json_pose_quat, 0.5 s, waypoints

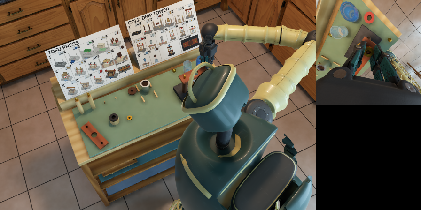R 517 -518 213, 0 0 -100, -100 -2 0, 23. Base. Camera -193 465 1627, 42 -36 -83, -71 -70 -6
{"arm": {"position": [0.517, -0.518, 0.213], "rotation": [0.002, -0.714, 0.700, 0.000], "gripper": 0.023}, "base": [0.000, 0.000, 0.000]}

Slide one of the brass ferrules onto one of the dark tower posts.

{"arm": {"position": [0.518, -0.518, 0.208], "gripper": 0.017}}
